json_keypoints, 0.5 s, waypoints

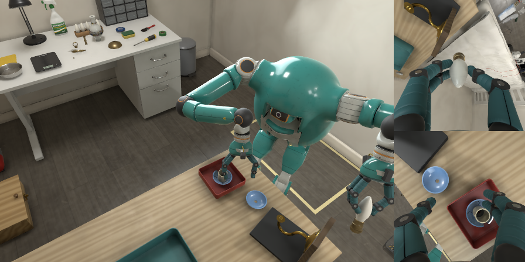R 478 -17 99, 34 25 -91, 59 -81 -1, 90, tips 0 -54 146, 12 52 147, -12 53 147. L 507 369 302, 48 15 -87, -40 91 -7, 25, tips 0 22 146, 12 -20 147, -12 -21 146. Base. Camera 1078 207 968, -57 -41 -71, -59 80 1
{"right": {"points": [436.8, -47.0, 207.9, 445.2, 27.8, 99.5, 509.8, -60.9, 98.9], "thumb": [0.0, -54.4, 145.6], "index": [11.5, 52.5, 146.8], "middle": [-11.5, 52.5, 146.7]}, "left": {"points": [449.6, 351.3, 405.5, 497.9, 389.8, 300.2, 516.1, 348.5, 303.1], "thumb": [0.0, 21.9, 145.5], "index": [11.5, -20.1, 146.5], "middle": [-11.5, -20.6, 146.3]}, "base": [0.0, 0.0, 0.000]}

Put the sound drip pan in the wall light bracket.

{"right": {"points": [446.2, 40.8, 177.0, 443.1, 116.9, 69.2, 520.7, 39.3, 68.1], "thumb": [0.0, -54.2, 145.6], "index": [11.5, 52.9, 146.8], "middle": [-11.5, 51.9, 147.2]}, "left": {"points": [449.4, 351.3, 405.7, 500.8, 383.0, 300.8, 513.1, 355.1, 302.9], "thumb": [0.0, 5.8, 139.5], "index": [11.5, -7.3, 141.9], "middle": [-11.5, -9.3, 142.7]}, "base": [-0.1, -0.1, 0.000]}
